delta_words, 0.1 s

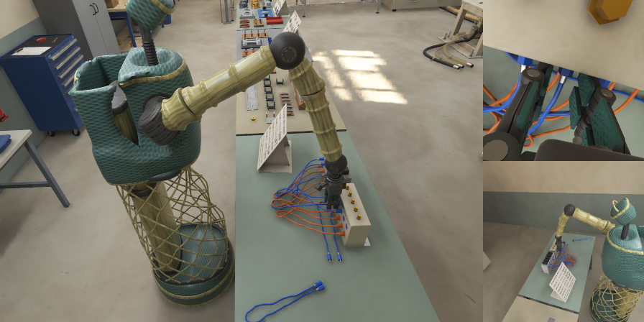R 351 1030 906, 7 100 -1, 1 -1 -100, 29. Base. Camera 1141, -3 65 76, 100 5 0

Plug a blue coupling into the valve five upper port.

R up 1 away 1 B500500500
